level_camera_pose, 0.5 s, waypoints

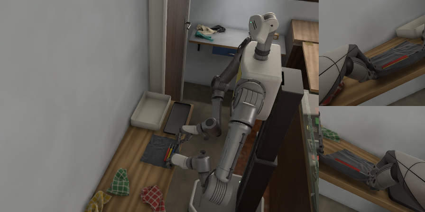R 137 1330 1181, -41 91 -9, -89 -38 26, 0, tips 17 44 135, 27 53 135, 6 53 136, -11 52 131. L 85 1324 1010, -30 90 31, 89 38 -26, 0, tips 17 -45 135, 27 -55 136, 6 -53 136, -12 -50 130. Base. Camera 1371, 1 66 75, 100 -1 0
R534832545459591491411462526000t500500500i500500500m500500500r500500500 L521831503470590531589538474000t500500500i500500500m500500500r500500500 B500500500

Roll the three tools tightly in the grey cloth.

R530832547487598482404492528000t502522491i494488494m500493496 L516830504497597522596509472000t503476490i495514494m499507496
